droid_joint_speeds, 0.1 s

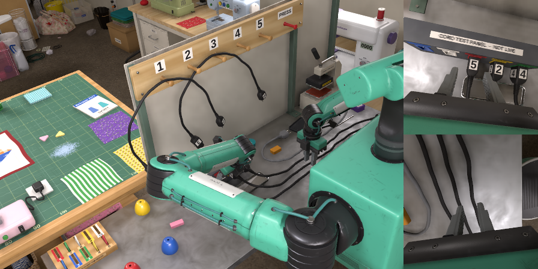R joints 95 61 -123 115 -101 63 -27, 483 -329 61, 0 0 -100, -99 12 0, 25. L joints 89 14 -112 96 -125 67 -86, 633 -14 103, 49 -1 -87, -3 -100 0, 48. Torso joints 675. Base. Camera -234 718 1127, 65 -48 -59, -65 -75 -10

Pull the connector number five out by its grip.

[-0.05, -0.01, -0.01, -0.02, -0.04, -0.04, 0.01, 0.77, -0.04, -0.02, -0.02, -0.05, -0.08, -0.03, 0.03, 0.56, -0.001, 0.000, 0.000, 0.00]
